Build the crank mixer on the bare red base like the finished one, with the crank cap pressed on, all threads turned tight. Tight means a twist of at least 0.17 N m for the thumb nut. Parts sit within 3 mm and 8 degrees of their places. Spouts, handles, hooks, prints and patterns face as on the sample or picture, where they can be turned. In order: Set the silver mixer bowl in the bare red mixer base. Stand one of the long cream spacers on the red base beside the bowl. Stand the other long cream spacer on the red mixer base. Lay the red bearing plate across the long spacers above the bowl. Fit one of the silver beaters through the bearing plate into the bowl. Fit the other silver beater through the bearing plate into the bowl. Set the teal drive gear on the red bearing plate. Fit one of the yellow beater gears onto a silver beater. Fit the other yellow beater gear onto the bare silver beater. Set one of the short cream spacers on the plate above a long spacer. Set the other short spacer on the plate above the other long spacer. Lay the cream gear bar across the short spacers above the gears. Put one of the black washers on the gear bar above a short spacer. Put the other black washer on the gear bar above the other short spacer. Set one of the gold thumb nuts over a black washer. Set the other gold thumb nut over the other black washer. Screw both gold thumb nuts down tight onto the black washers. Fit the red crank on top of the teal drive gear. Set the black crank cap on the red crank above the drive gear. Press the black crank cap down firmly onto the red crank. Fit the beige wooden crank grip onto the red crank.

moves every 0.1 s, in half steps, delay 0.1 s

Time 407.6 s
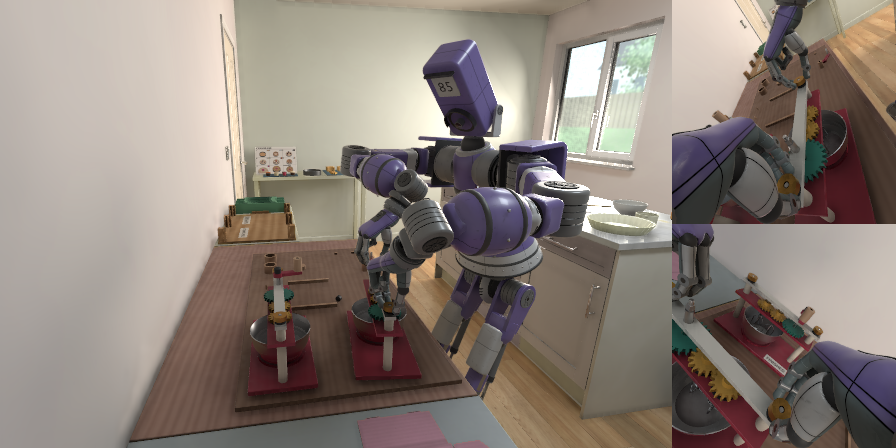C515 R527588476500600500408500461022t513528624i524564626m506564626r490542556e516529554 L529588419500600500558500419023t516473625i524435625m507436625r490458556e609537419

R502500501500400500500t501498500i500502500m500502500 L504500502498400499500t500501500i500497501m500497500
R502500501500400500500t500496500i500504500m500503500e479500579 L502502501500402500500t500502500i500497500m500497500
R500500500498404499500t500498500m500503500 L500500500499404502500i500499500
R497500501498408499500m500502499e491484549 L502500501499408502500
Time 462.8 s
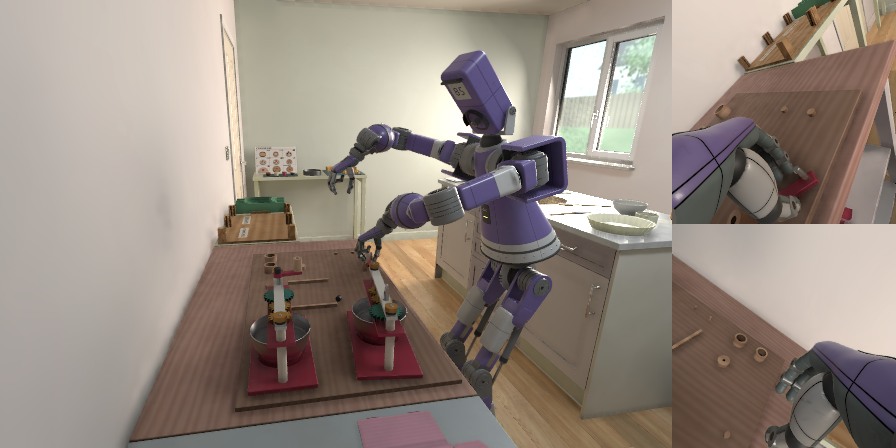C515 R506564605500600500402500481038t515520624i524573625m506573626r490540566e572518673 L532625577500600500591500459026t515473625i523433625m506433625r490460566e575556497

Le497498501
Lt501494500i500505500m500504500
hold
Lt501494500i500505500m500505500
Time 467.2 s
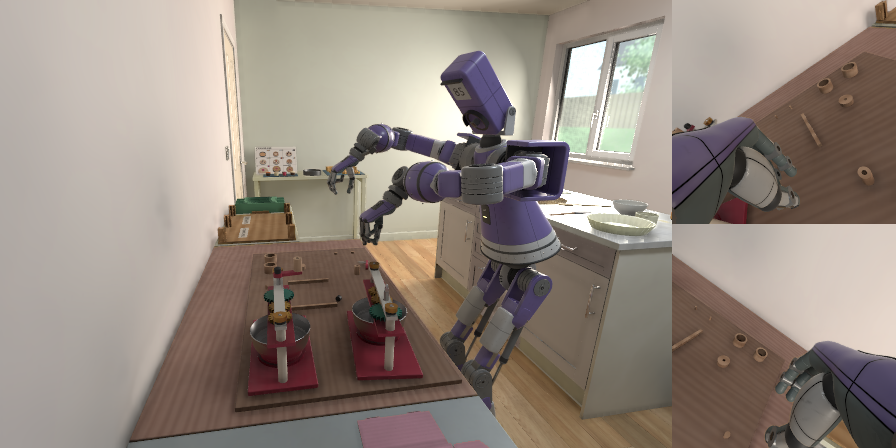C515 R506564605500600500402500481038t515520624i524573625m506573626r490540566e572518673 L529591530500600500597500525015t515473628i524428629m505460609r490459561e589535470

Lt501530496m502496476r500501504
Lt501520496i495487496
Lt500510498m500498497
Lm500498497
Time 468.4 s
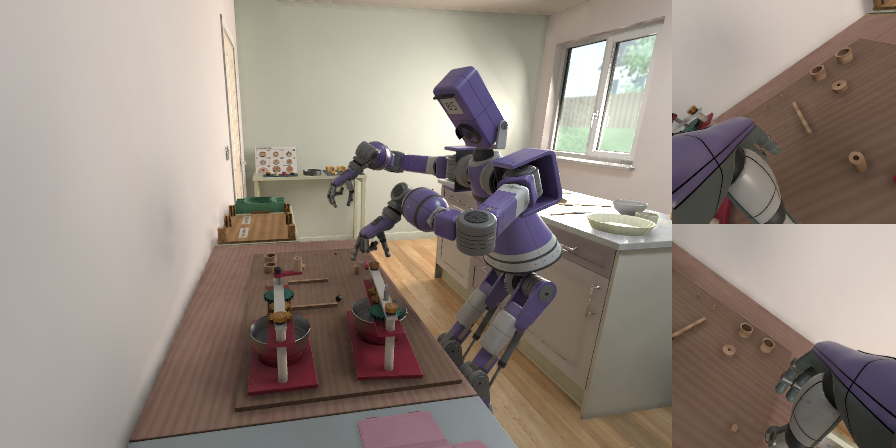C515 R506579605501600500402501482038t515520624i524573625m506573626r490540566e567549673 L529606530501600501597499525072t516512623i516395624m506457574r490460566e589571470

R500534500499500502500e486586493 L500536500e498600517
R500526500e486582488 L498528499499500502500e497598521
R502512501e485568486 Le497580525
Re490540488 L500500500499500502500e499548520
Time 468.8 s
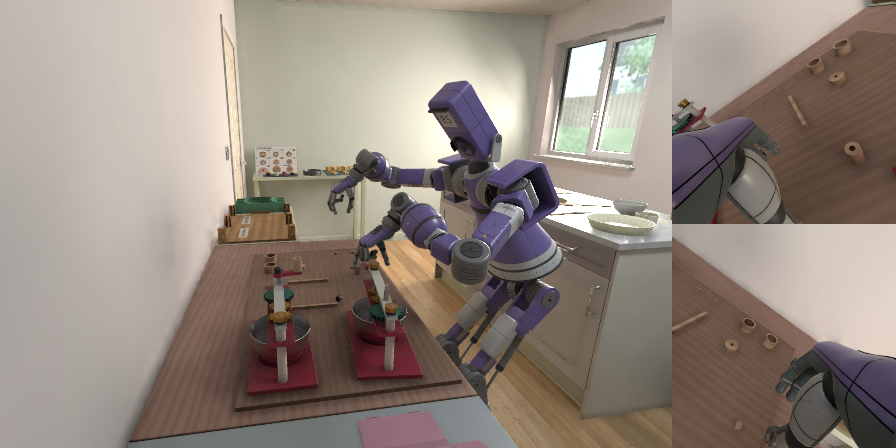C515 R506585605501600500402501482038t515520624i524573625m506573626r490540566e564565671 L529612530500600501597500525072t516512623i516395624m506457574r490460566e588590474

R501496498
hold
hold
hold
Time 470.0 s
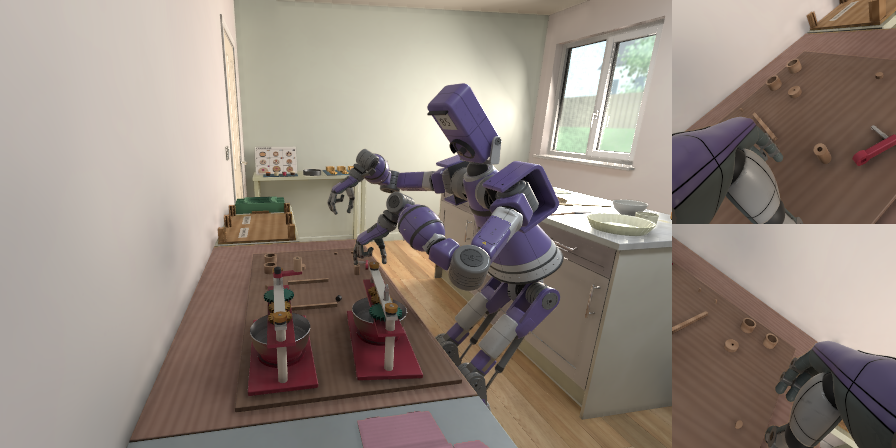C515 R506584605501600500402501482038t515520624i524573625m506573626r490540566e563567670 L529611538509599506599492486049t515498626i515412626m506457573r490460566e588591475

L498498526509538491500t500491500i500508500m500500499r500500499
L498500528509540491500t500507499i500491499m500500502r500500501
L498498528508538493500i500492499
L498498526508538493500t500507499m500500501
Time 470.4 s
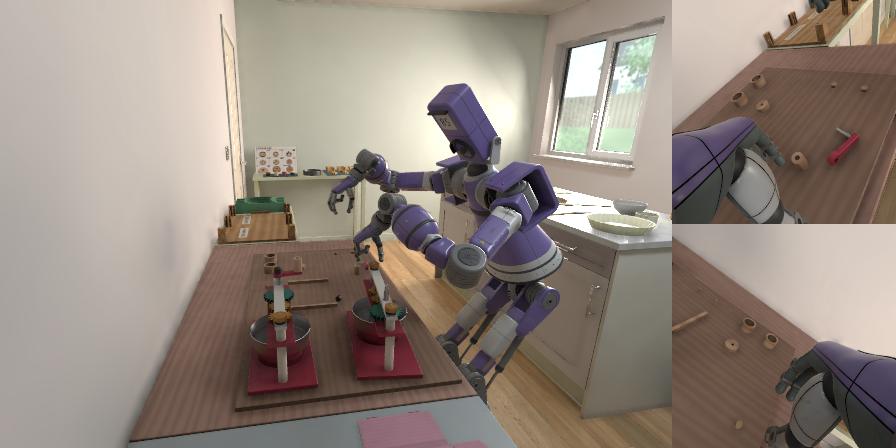C515 R506584605501600500402501482038t515520624i524573625m506573626r490540566e563567670 L528610544517598508590488459051t515498625i515408626m506456574r490460566e586590476

L500498527508538493500
L498500526508538493500
L498498528509538491500
L498498528507538490500
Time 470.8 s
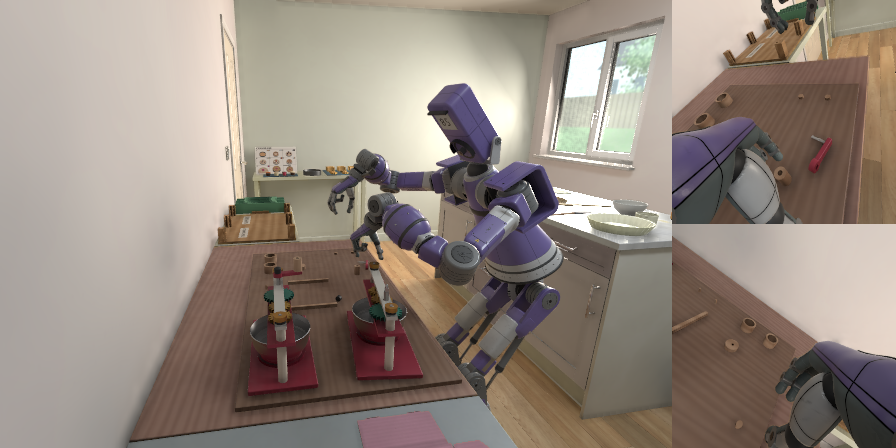C515 R506584605501600500402501482038t515520624i524573625m506573626r490540566e563567670 L529610549525597508575486436055t515501625i515406625m506456574r490460566e582590481

L499498529506538492500
L499500529508538493500
L498500526508538493500
L498498528508538493500
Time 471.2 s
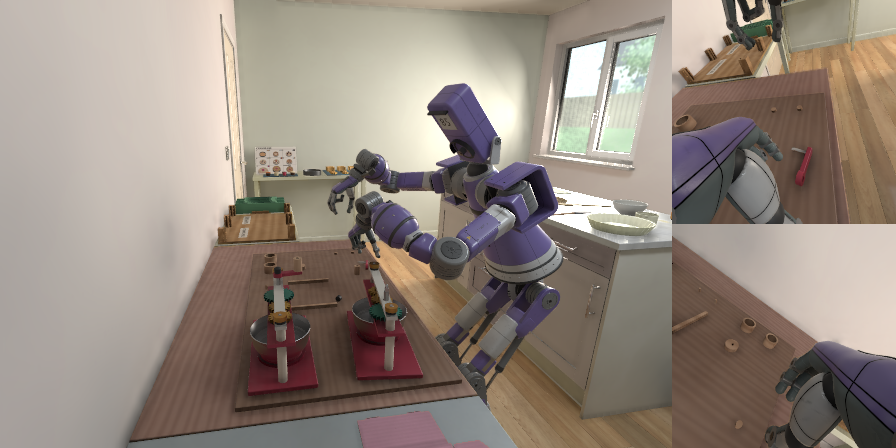C515 R506584605501600500402501482038t515520624i524573625m506573626r490540566e563567670 L529609555532595505554486417055t515501625i515406625m506456574r490460566e577589487

L499498529508538493500
L499498529506538492500
L499498529506538492500
L498500526509538491500
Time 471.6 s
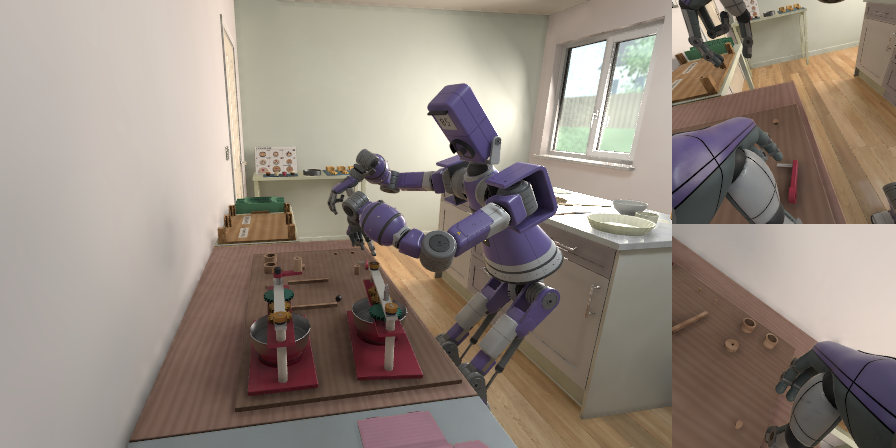C515 R506584605501600500402501482038t515520624i524573625m506573626r490540566e563567670 L528609561538592500528489405055t515501625i515406625m506456574r490460566e571586497

L499500524509538491500e473468540
L499502524508538493500e472456535
L498504521505536494500e476460540
L500512518505532494500e479476548
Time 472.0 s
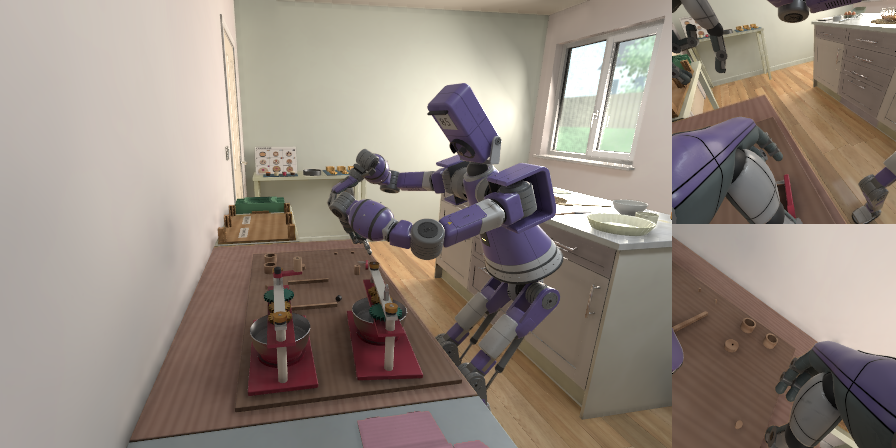C515 R506585605501600500402501482038t515520624i524573625m506573626r490540566e563567670 L529609565543590494501493400055t515501625i515406625m506456574r490460566e566579505

R499498502499500502500 L498524517504520495500
R500500500 L500536513
L500530509500502500500
hold
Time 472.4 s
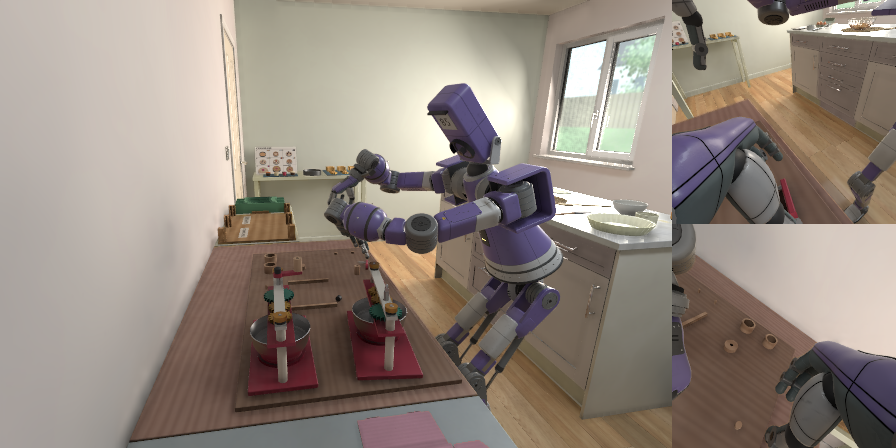C515 R506584605500600500402500482038t515520624i524573625m506573626r490540566e563567671 L528615568544589492492495400055t515501625i515406625m506456574r490460566e565580511

hold
hold
L500518500
L500538500499500502500
L500544500
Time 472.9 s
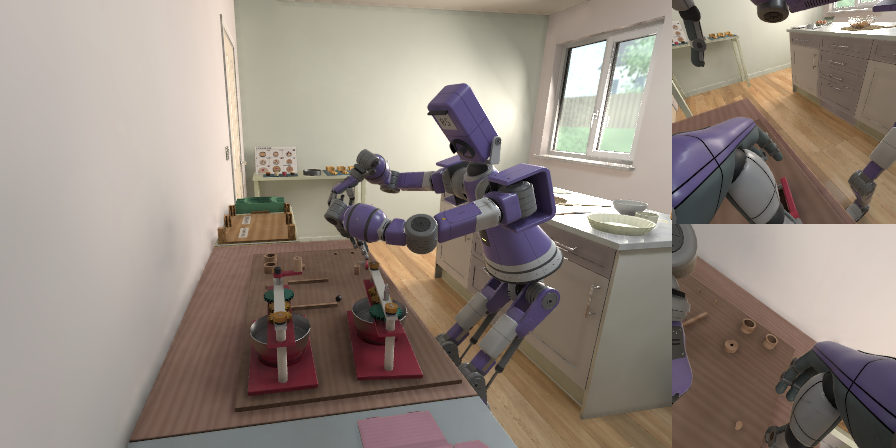C515 R506584605500600500402500482038t515520624i524573625m506573626r490540566e563567671 L528617568544590492492495400055t515501625i515406625m506456574r490460566e565581512

L500536500
L500530500
L500526500
L500516500
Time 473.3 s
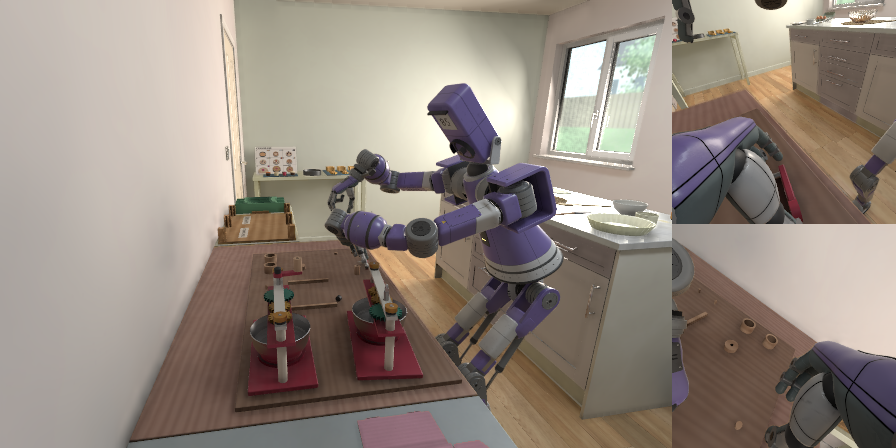C515 R506584605500600500402500482038t515520624i524573625m506573626r490540566e563567671 L528625568543590492492495400055t515501625i515406625m506456574r490460566e566584513

L500506500
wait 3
L500500500t500498500i500503500
Lt500496500i500505500
Lt500496500i500506500
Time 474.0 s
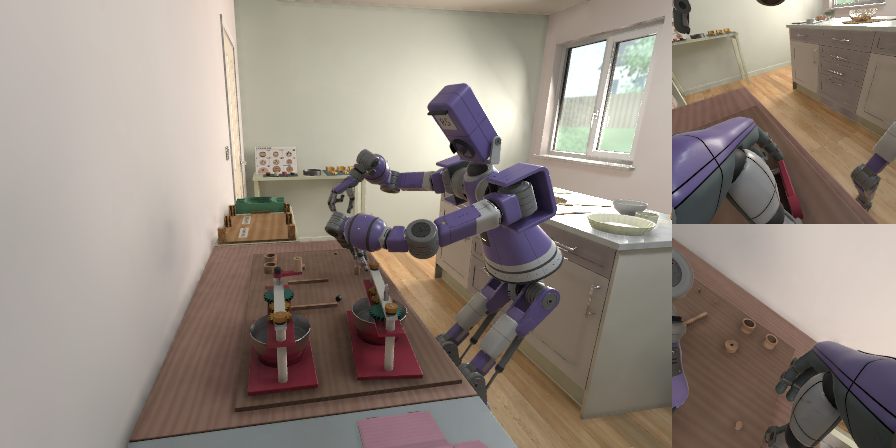C515 R506584605500600500402500482038t515520624i524573625m506573626r490540566e563567671 L528626568543590492492495400052t515499625i516408625m506456574r490460566e566584513

Lt500496500i499506500
Lt500496500i499506500
Lt500496500i500506500
Lt500496500i500506500
Lt500498500i500504500
Lt500493500i500509500m500500498r500500498
Lt501487500i501514500m500500497r500500497
Lt501486500i501514500m500500497r500500497
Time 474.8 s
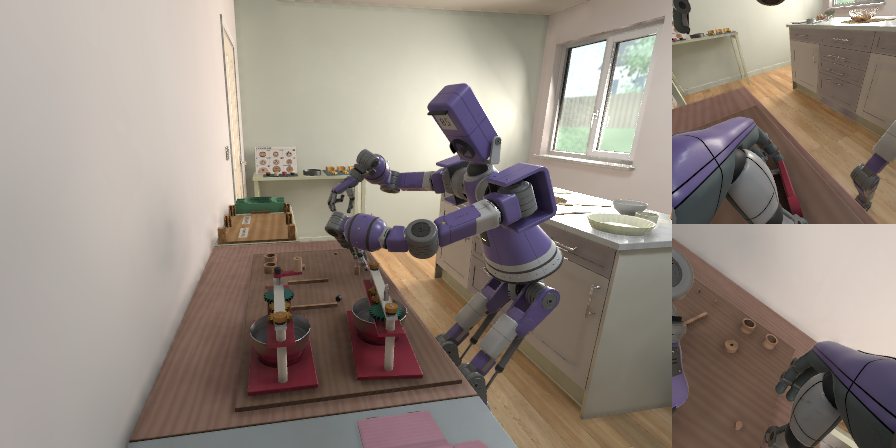C515 R506584605500600500402500482038t515520624i524573625m506573626r490540566e563567671 L528626568543590492492495400045t515494625i515413625m506456574r490460565e566584513

Lt501485499i501515499m500500497r500500497
Lm500500497r500500497
Lm500500497r500500497
Lm500500497r500500497
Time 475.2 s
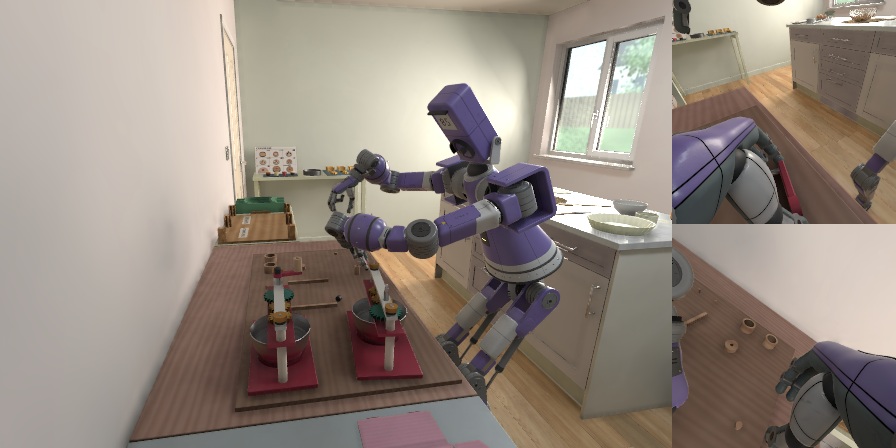C515 R506584605500600500402500482038t515520624i524573625m506573626r490540566e563567671 L528626568543590492492495400043t515493624i515414625m506456569r490460561e566584513

L501498498
L501490498m500500497r500499498
L500480500
L499474502m500500497r500499498
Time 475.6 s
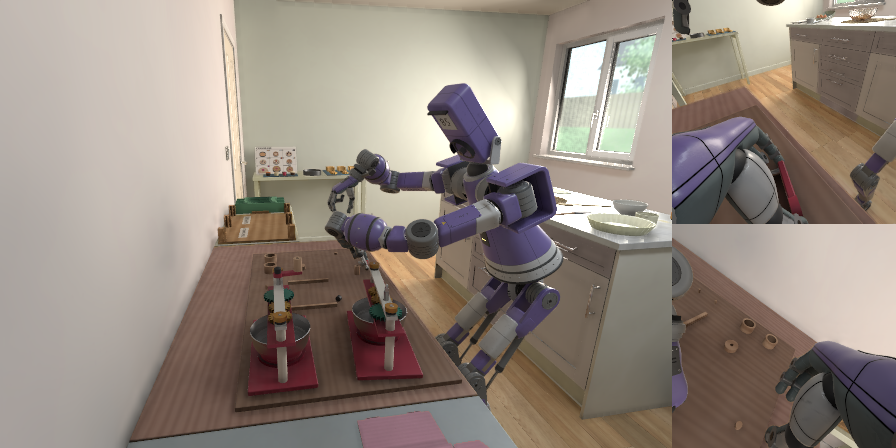C515 R506584605500600500402500482038t515520624i524573625m506573626r490540566e563567671 L528625568543590492492495400044t515494624i515414625m506456566r490459558e566584512

L499474502
L500476500
L500478500m500499499r500498499
L500486500
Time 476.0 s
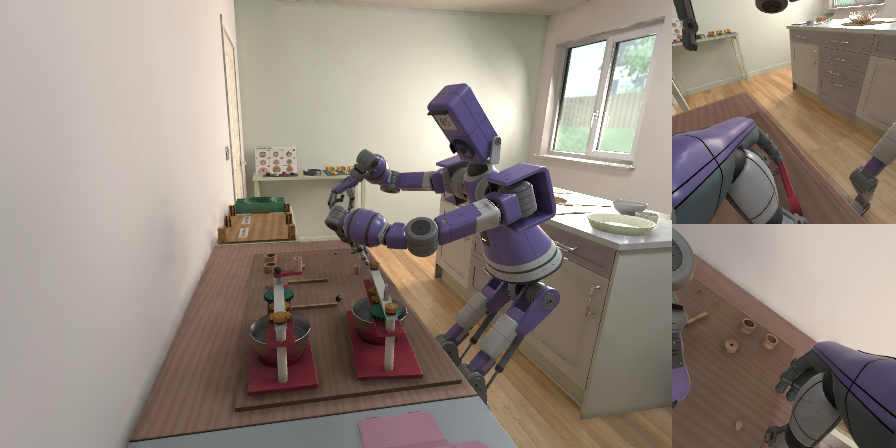C515 R506584605500600500402500482038t515520624i524573625m506573626r490540566e563567671 L528620568543590492492495400044t515494624i515414625m506456563r490458556e565582512

hold
hold
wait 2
L500484500
L500466500
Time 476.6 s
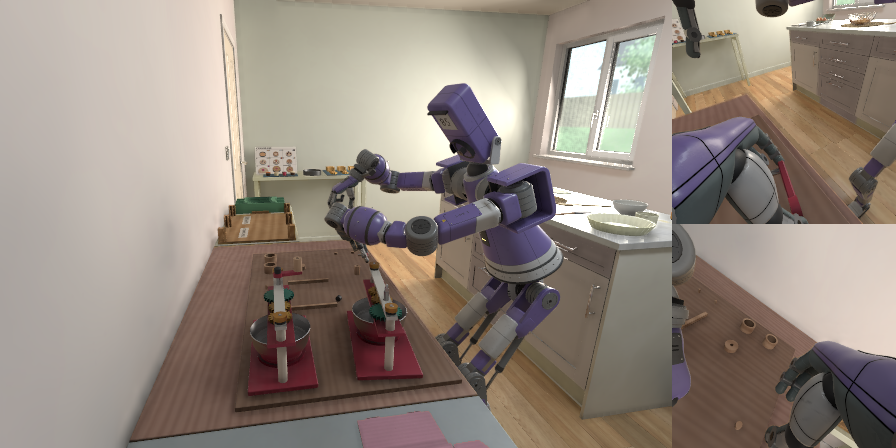C515 R506584605500600500402500482038t515520624i524573625m506573626r490540566e563567671 L528617568543590492492495400044t515494624i515414625m506455563r490456555e565581512

L500444500e492470489
L500428500e489454486
L499416493e490444484
L499412484497498501500e493440479
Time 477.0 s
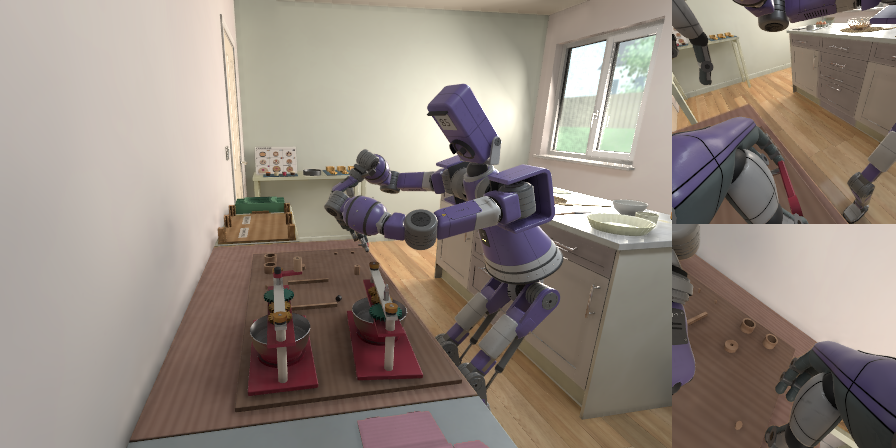C515 R506584605500600499402500482038t515520624i524573625m506573626r490540566e563567671 L528603568543590492492495400044t515494624i515414625m506455563r490456555e563573509

L500428469492492507500e501446458
L501446453487484514500e507456441
L500464436482480518500
L499476424480478522500
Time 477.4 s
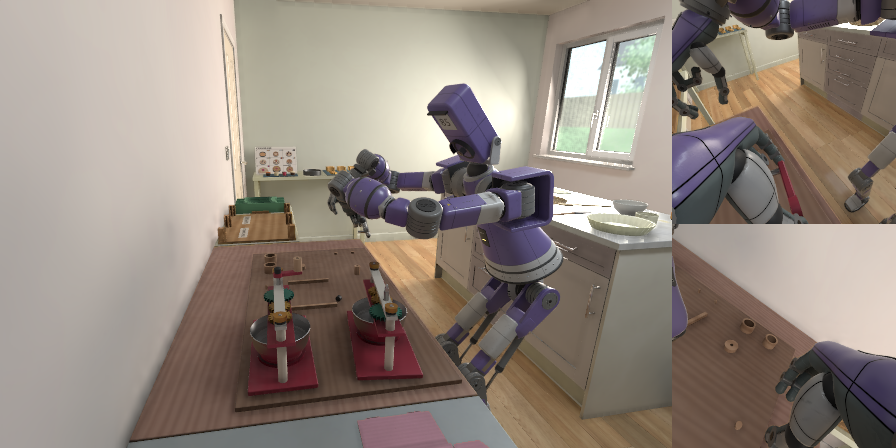C515 R506584605500600499402500482038t515520624i524573625m506573626r490540566e563567671 L528591559536592487502486401044t515494624i515414625m506455563r490456555e564563498

L498484419478478523500
L498486419478476523500
L498486419478478523500
L499486417478476523500t499486500
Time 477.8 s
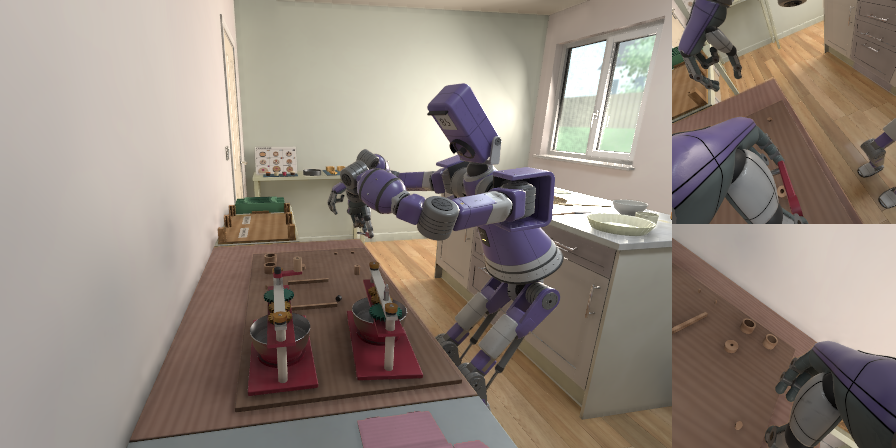C515 R506584605500600499402500482038t515520624i524573625m506573626r490540566e563567671 L527589544525594479519474405044t515494624i515414625m506455563r490456555e569561487

L499486417478478523500e537476443
L499488417478478523500e541478444
L498486419478478523500e541478449
L498488419478476523500t502485499
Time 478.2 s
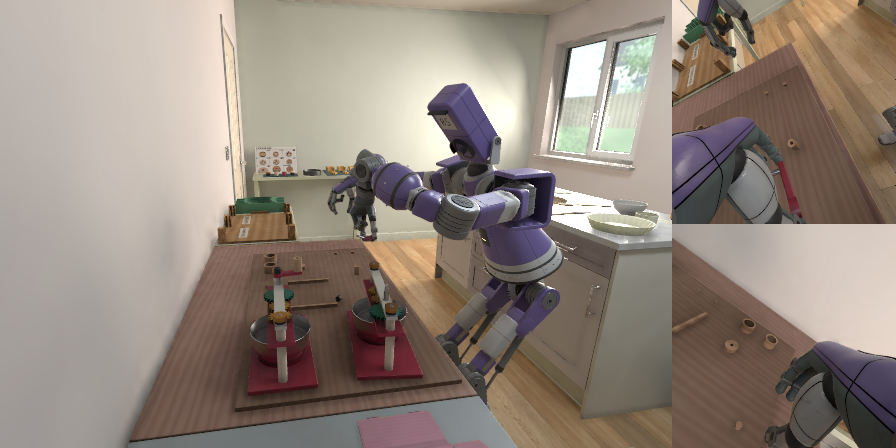C515 R506584605500600499402500482038t515520624i524573625m506573626r490540566e563567671 L527586524513593466541464416044t514494625i515415625m506455563r490456555e579555472

L499488417478476523500
L498486419478478523500
L498488419478478523500
L497488416477476524500
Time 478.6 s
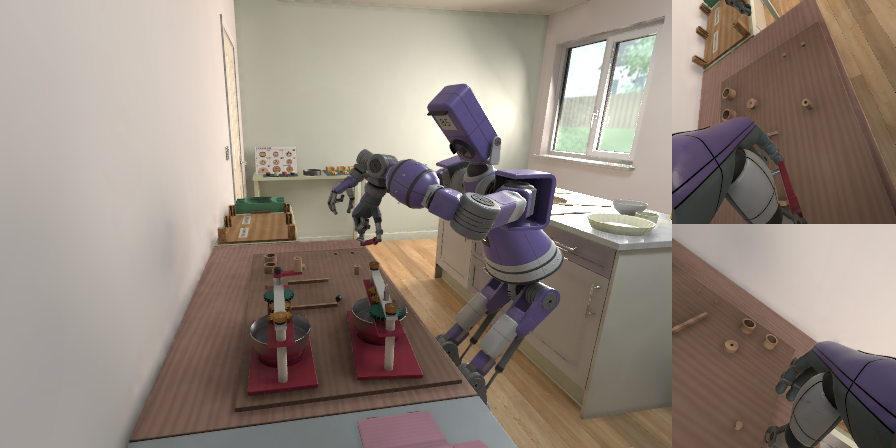C515 R506584605500600499402500482038t515520624i524573625m506573626r490540566e563567671 L526583507505588453560460431044t515494624i515415625m506455563r490456555e587553464

L497488416478476523500
L498488419478478523500
L496488418478478523500e540492473
L495488420478476523500e539492475
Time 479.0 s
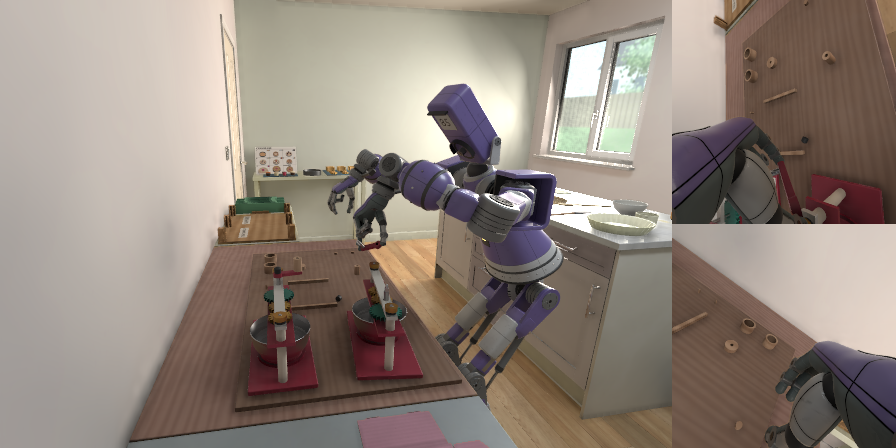C515 R506584605500600499402500482038t515520624i524573625m506573626r490540566e563567671 L525581491500581442575461446044t515494624i515415625m506455563r490456555e593553459

L497488420478476523500
L498490419478478523500
L496490418478478523500
L495490420478478523500
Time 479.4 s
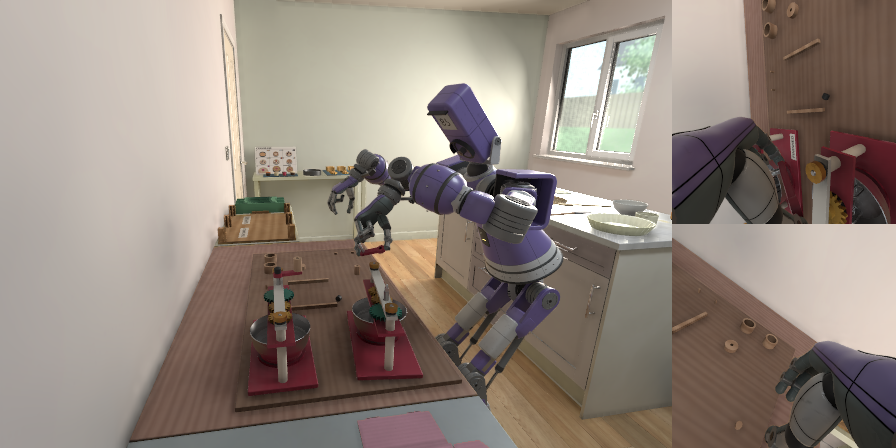C515 R506584605500600499402500482038t515520624i524573625m506573626r490540566e563567671 L525578474498571430588468465044t515494624i515415625m506455563r490456555e601552455

L496488418477476524500
L495490420477478524500
L494490417477478524500
L494490417478476523500
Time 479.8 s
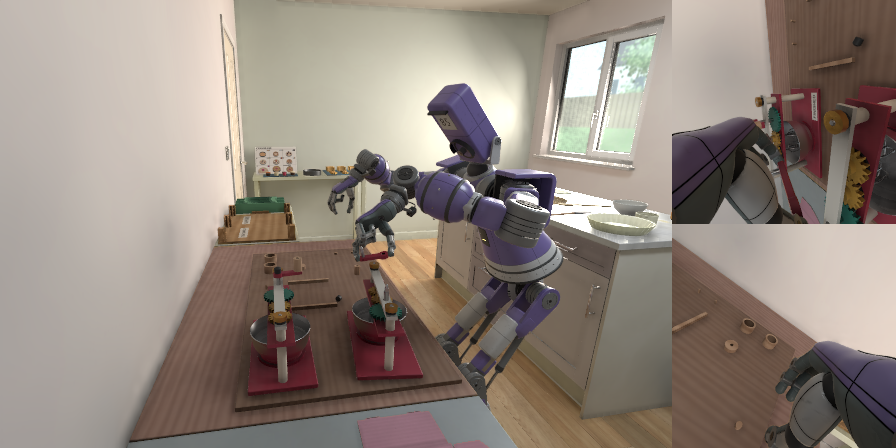C515 R506584605500600499402500482038t515520624i524573625m506573626r490540566e563567671 L523575454500558418597481487044t515494624i515415625m506455563r490456555e608555451

L495490415478476523500
L495494420478478523500
L495508433481482520500
L498524450486486515500
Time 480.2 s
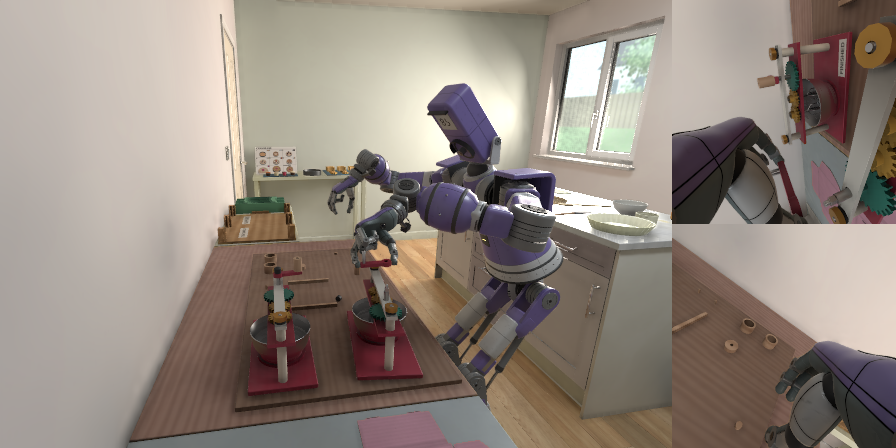C515 R506584605500600499402500482038t515520624i524573625m506573626r490540566e563567671 L523574438506546411600495504044t515494624i515415625m506455563r490456555e611557450

L498538472491492509500
L498544490
L500530500
L500512500
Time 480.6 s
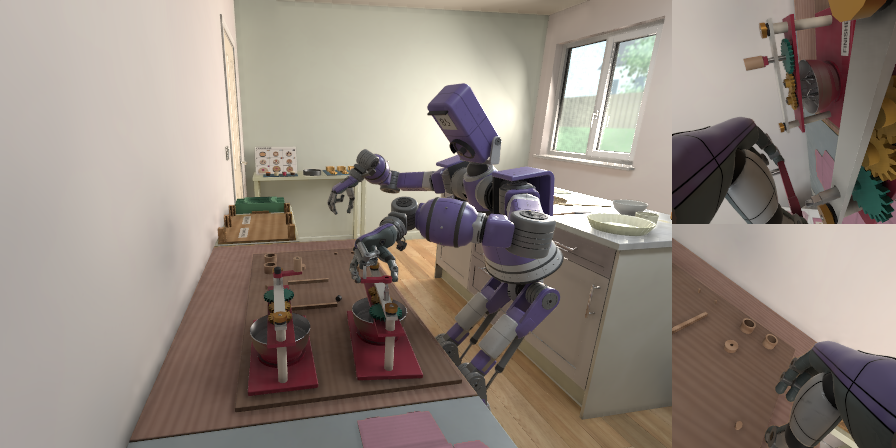C515 R506584605500600500402500482038t515520624i524573625m506573626r490540566e563567671 L523581434508543410600499508044t515494624i515415625m506455563r490456555e612560450

hold
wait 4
L501498503
hold
hold
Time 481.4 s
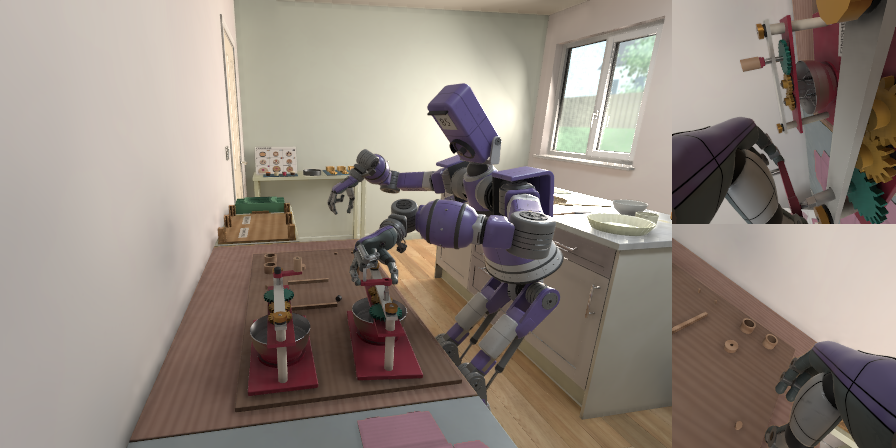C515 R506584605500600500402500482038t515520624i524573625m506573626r490540566e563567671 L523581434507543410600500508044t515494624i515415625m506455563r490456555e612560450

hold
L500504500
L500508500
L500510500
L500508500
hold
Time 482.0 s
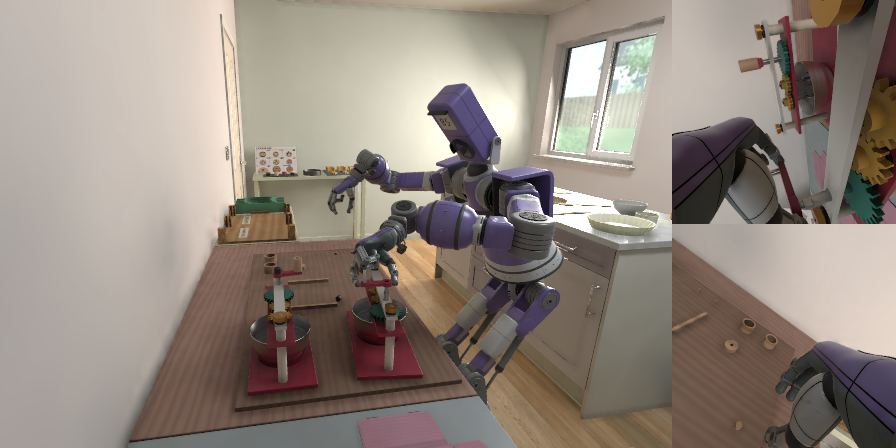C515 R506584605500600500402500482038t515520624i524573625m506573626r490540566e563567671 L523582434507543410600499508044t515494624i515415625m506455563r490456555e612561450

hold
hold
L499504502
L499508502
hold
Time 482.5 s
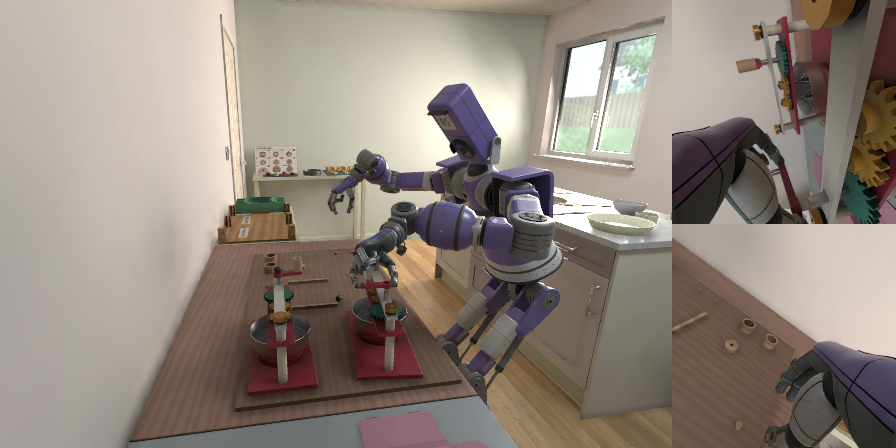C515 R506584605500600500402500482038t515520624i524573625m506573626r490540566e563567671 L523583435507543410600500508044t515494624i515415625m506455563r490456555e611561450

hold
hold
L500504500
L500508500
L500510500
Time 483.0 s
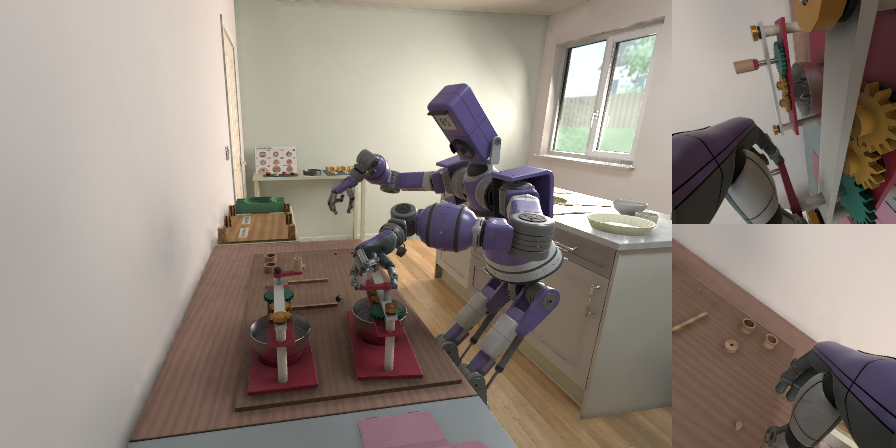C515 R506584605500600500402500482038t515520624i524573625m506573626r490540566e563567671 L523584435507543410600499508044t515494624i515415625m506455563r490456555e612562450

L502510501
hold
hold
hold
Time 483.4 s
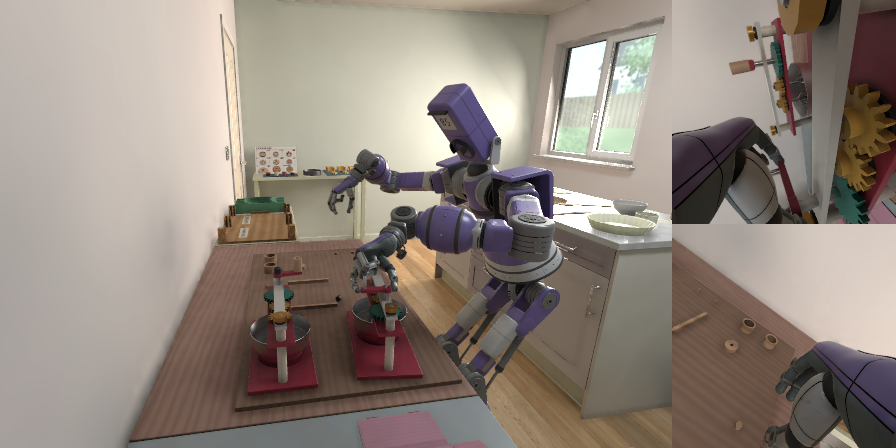C515 R506584605500600500402500482038t515520624i524573625m506573626r490540566e563567671 L523586435507543410600499508046t515495624i515414625m506455563r490456555e612562450

Lt500493500i500507500
Lt501500500i500501500
Lt500501500i500499500
Lt500501500i500498500
Lt500502500i500498500
Lt500503500i500498500
Lt500508500i500492500m500501504r500502504
Lt500506500i500492500m500501506r500503506
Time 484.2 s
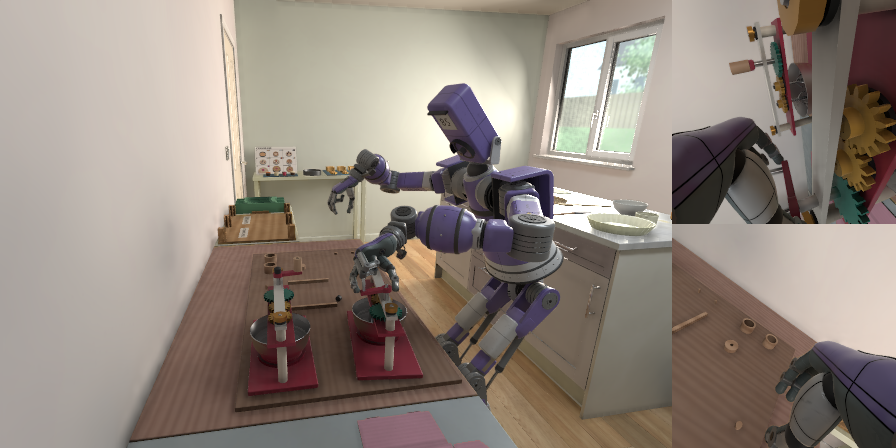C515 R506584605500600500402500482038t515520624i524573625m506573626r490540566e563567671 L523586435507543410600499508050t515498624i515411625m506455563r490457556e612562450

Lm500500507r500503507
Lm500500506r500501506
Lm500500505r500500504
hold
